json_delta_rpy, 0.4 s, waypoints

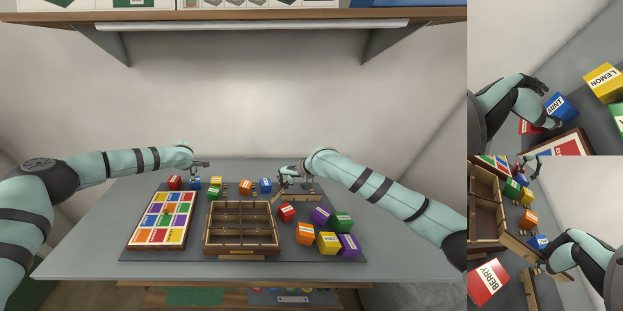R 600 -159 103, 3 2 -100, 75 66 3, 2, tips 12 30 104, 20 43 106, 5 46 104. L 665 212 82, 0 0 -100, -97 -25 0, 57, tips 12 -4 105, 20 -75 105, 5 -74 105. Base. Camera 158 5 540, 83 5 -56, 6 -100 -1

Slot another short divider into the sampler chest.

{"right": {"position": {"x": -76.7, "y": 68.6, "z": -0.5}, "rotation": {"roll": 0.7, "pitch": 0.4, "yaw": 32.7}, "grip": 0.00, "thumb": {"thumb_x": 0.5, "thumb_y": 5.2, "thumb_z": -1.6}, "index": {"index_x": 0.3, "index_y": -0.3, "index_z": -0.3}, "middle": {"middle_x": 0.3, "middle_y": -1.1, "middle_z": -0.3}}, "left": {"position": {"x": 0.1, "y": 0.1, "z": -0.1}, "rotation": {"roll": -0.1, "pitch": 0.0, "yaw": 0.0}, "thumb": {"thumb_x": 0.1, "thumb_y": -0.1, "thumb_z": 0.0}, "index": {"index_x": -0.1, "index_y": -0.6, "index_z": -0.1}, "middle": {"middle_x": 0.0, "middle_y": -0.2, "middle_z": 0.0}}, "base": {"forward": -0.1, "left": 0.0, "turn_left": 0.0}}
